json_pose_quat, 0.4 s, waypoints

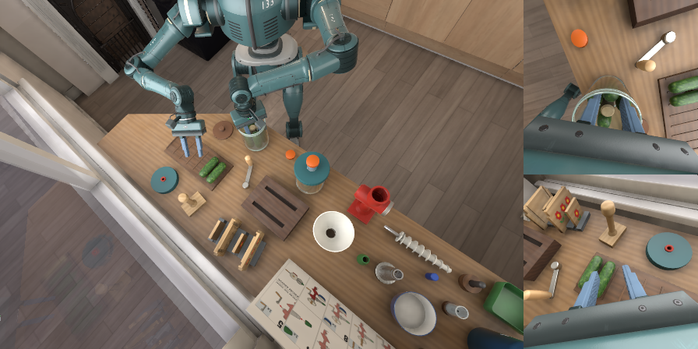R 550 -219 116, 69 1 -72, 3 -100 1, 41. L 460 6 122, 7 4 -100, 42 -91 -1, 34. Base. Camera 905 170 885, -33 -15 -93, -7 99 -14
{"right": {"position": [0.550, -0.219, 0.116], "rotation": [0.001, -0.928, -0.016, -0.372], "gripper": 0.041}, "left": {"position": [0.460, 0.006, 0.122], "rotation": [0.014, -0.975, -0.217, -0.038], "gripper": 0.034}, "base": [0.000, 0.000, 0.000]}

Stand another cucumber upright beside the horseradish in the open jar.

{"right": {"position": [0.554, -0.194, 0.093], "rotation": [-0.071, -0.916, 0.155, -0.363], "gripper": 0.037}, "left": {"position": [0.468, 0.003, 0.183], "rotation": [-0.009, -0.969, -0.242, -0.049]}}
